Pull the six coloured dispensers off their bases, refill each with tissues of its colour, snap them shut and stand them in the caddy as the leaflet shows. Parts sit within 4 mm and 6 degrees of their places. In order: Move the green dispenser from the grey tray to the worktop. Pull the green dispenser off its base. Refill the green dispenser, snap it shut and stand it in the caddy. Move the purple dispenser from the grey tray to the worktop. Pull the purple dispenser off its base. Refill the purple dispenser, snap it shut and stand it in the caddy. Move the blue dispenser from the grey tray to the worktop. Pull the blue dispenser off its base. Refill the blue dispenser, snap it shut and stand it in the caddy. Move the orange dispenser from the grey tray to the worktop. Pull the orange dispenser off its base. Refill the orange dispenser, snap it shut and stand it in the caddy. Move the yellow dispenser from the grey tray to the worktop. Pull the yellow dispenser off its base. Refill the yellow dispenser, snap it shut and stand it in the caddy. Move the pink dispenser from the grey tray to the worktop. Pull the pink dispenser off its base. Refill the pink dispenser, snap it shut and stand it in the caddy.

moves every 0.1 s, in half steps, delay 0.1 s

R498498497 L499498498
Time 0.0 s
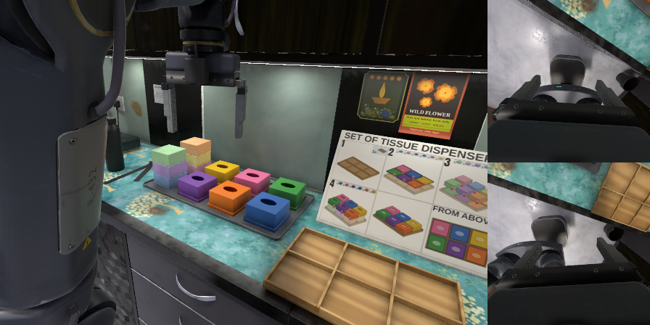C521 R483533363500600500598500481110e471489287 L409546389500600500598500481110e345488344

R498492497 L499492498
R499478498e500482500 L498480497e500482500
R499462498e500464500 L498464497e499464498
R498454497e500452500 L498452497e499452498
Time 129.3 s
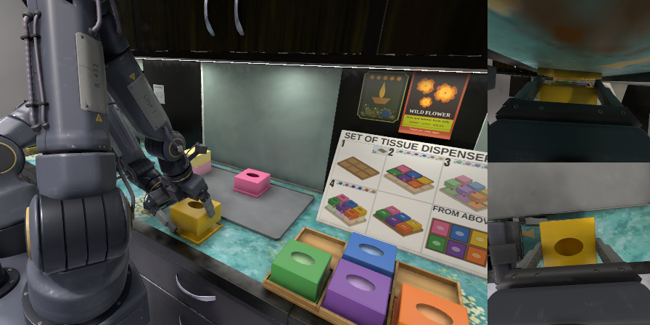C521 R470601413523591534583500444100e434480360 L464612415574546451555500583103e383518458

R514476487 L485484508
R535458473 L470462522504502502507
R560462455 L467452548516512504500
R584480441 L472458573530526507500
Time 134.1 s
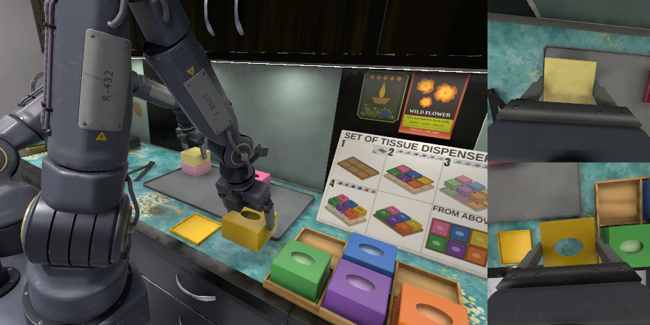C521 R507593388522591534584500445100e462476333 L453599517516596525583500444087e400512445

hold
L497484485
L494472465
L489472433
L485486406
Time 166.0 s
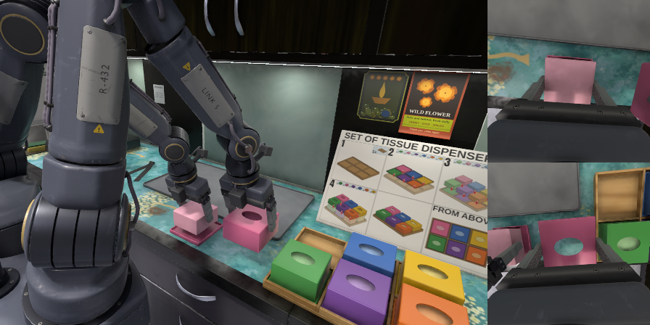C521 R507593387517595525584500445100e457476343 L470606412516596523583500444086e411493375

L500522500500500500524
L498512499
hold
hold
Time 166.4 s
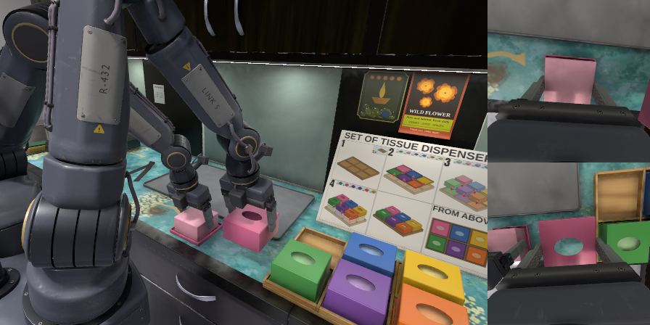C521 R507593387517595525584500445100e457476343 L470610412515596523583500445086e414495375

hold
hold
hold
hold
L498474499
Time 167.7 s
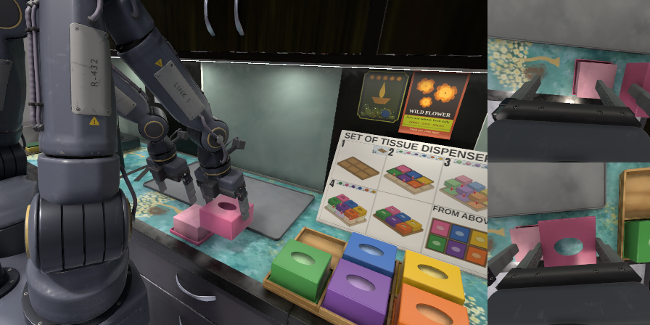C521 R489593399517595525583499445100e444476350 L453596423516596523583500445110e397483382

R414498554 L408508557
R433498539 L421508550
R453498529 L434506542
R476498514 L463502523
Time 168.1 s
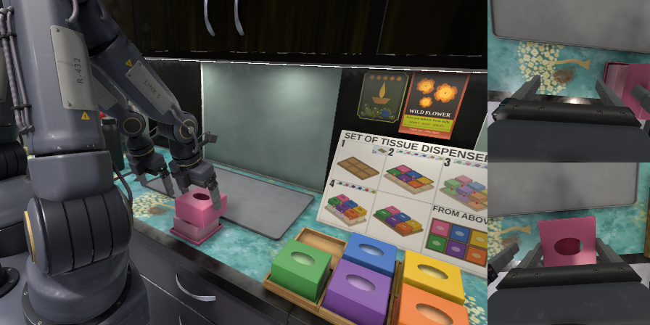C521 R472593409517595525583499445100e429478354 L435597435516596523583500445110e388479392

hold
hold
hold
hold
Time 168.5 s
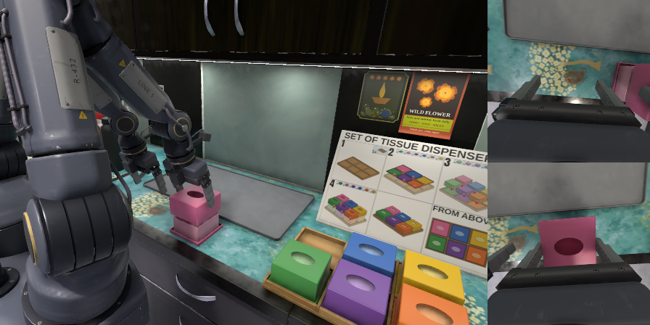C521 R470593412517595525584499445100e427479355 L430598438516596523583500445110e386478394

R498510499
R500524500499500502500
R501534498496500500500
R499536497492500498500
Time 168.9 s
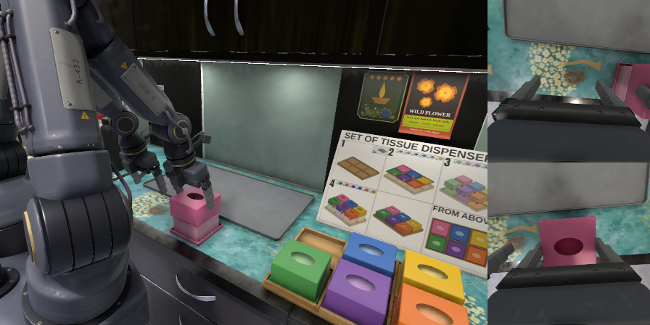C521 R470595412517595525584500445100e428479357 L430598438515596523583500445110e386478394

R496532498490500497500
R498528499492500498500
R499524497
R501516498
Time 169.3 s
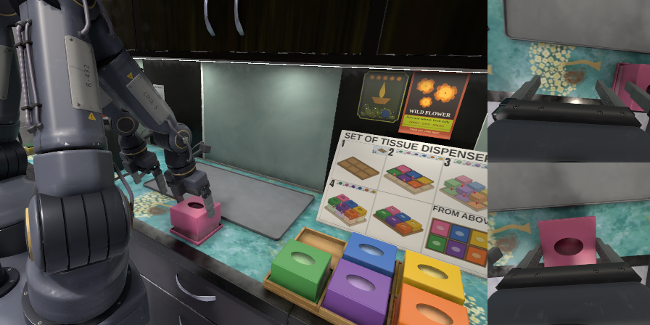C521 R469602412518597519584495445100e428483365 L430598438515596523583500445110e386478394

R499508502
R497504505502500501500
R496504503506500501500
R499508497511500501500
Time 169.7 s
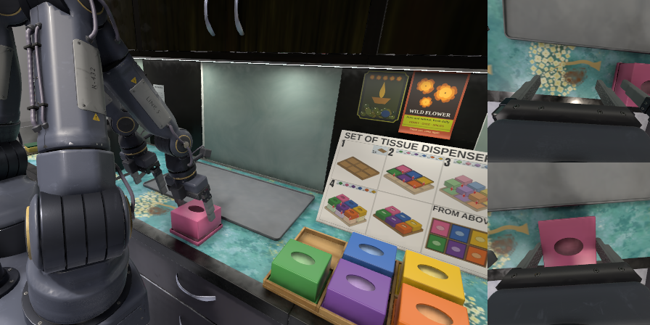C521 R469605412518597519584495445100e429484368 L430598438515596523583500445110e386478394

R500510496511500501500
R500512496
R499514497502500501500
R499518497
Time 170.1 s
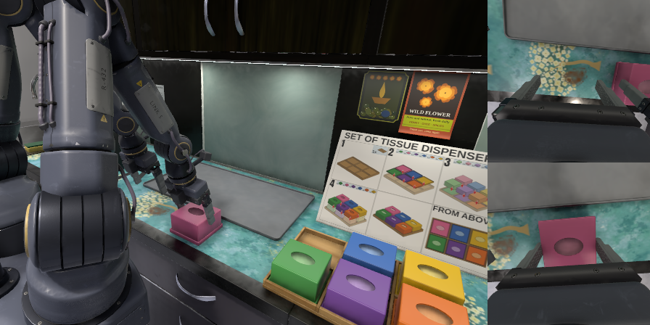C521 R470607412517595525584499445100e435483367 L430598438515596523583500445110e386478394

R499518497
hold
hold
R507478495
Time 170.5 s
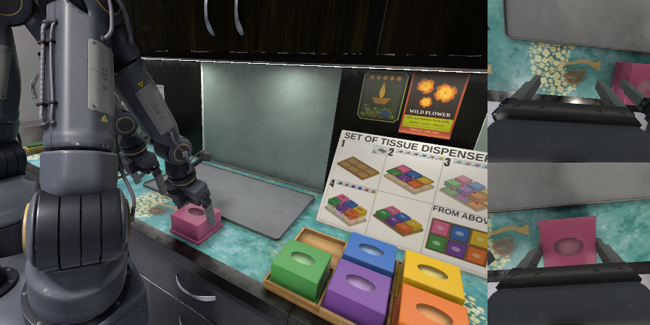C521 R470607412517595525584500445100e436483368 L430598438515596523583500445110e386478394

R522442494500500500500e473482454
R555428486e495476445
R584442475
R606462468
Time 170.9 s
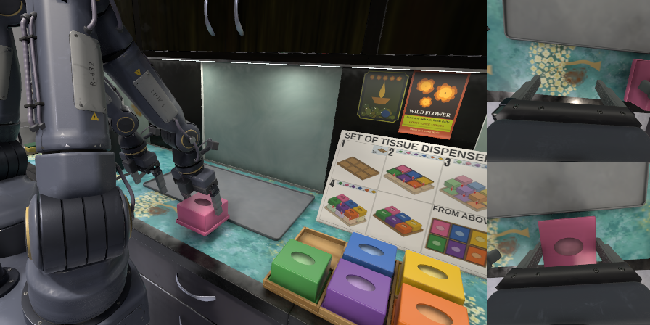C521 R477597410517595525584500445100e434480360 L430598438515596523583500445110e386478394

R611472467
R614474466
R609476466500502500500
R611476467
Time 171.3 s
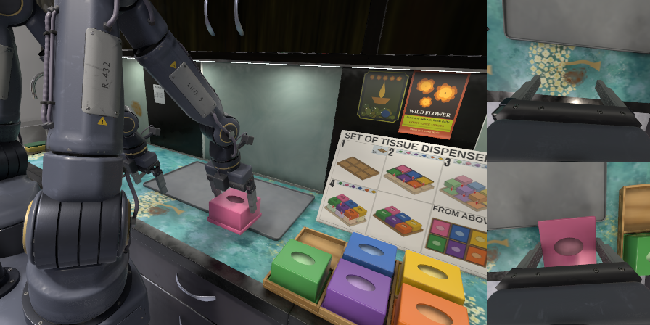C521 R500591404516595525584500445100e448478355 L430598438515596523583500445110e386478394

R610476469
R608476468e552512501
R611476467e552514505
R611476467
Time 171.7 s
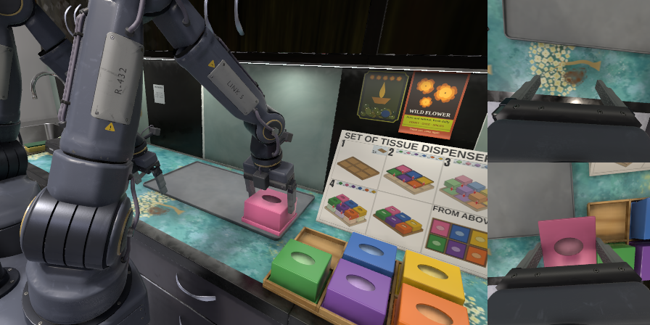C521 R523587397516595525583500445100e461479352 L430598438515596523583500445110e386478394

R607478469
R605482470
R592492472
R563512480
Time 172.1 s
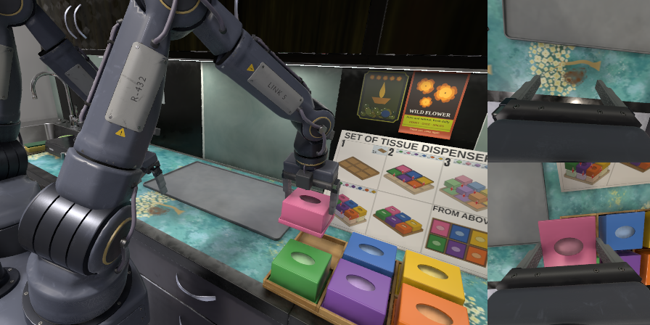C521 R545583391516595525583500445100e473483354 L430598438515596523583500445110e386478394

R530528491
R505522498
R498506499
hold
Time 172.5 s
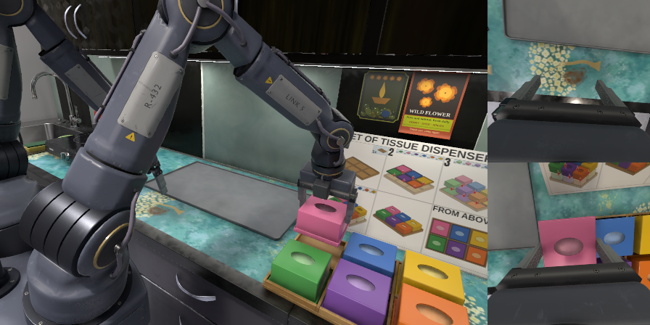C521 R552588389516595525583500445100e480487356 L430598438515596523583500445110e386478394

R496498500498500499500
hold
hold
hold
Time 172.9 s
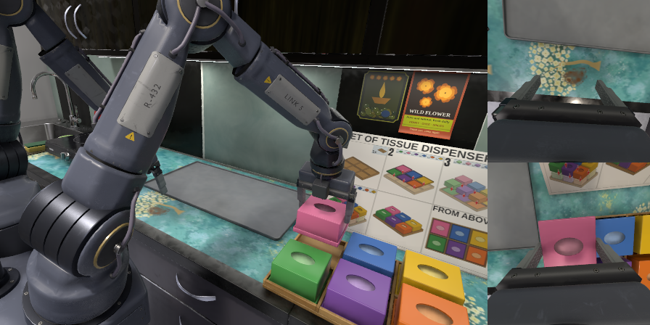C521 R551588389517596524583499445100e479487356 L430598438515596523583500445110e386478394

hold
hold
R496496500
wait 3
R496518498
R496538498503500499500
